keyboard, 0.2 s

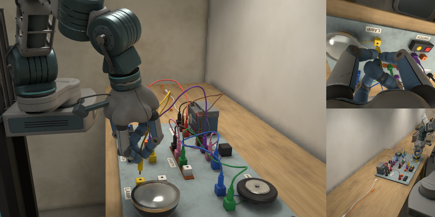R -48 287 564, 13 97 19, 37 -23 90, 0, tips 0 -20 157, 10 0 157, 0 -23 109, -10 0 157. Base. Camera 1247, 0 32 95, 100 -1 0

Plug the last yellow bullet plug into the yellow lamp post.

> f2
